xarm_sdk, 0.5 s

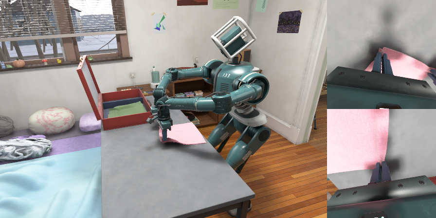R 522 -21 38, 0 -1 -100, 100 1 0, 5. L 549 163 44, 0 0 -100, 0 -100 0, 4. Base. Camera 807 1139 666, -24 -88 -40, -96 28 -5
right.set_servo_cartesian([522.3, -21.1, 38.4, -179.8, 0.6, 90.3])
right.set_gripper_position(39)
left.set_servo_cartesian([549.5, 163.3, 44.3, -180.0, -0.2, -0.3])
left.set_gripper_position(32)
base.move(0.0, 0.0, 0.0)

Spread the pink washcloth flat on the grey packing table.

right.set_servo_cartesian([565.7, -23.2, 24.6, -179.9, 0.5, 90.3])
right.set_gripper_position(54)
left.set_servo_cartesian([593.6, 161.1, 26.8, -180.0, -0.1, -0.3])
left.set_gripper_position(0)
base.move(0.2, 0.1, 0.0)
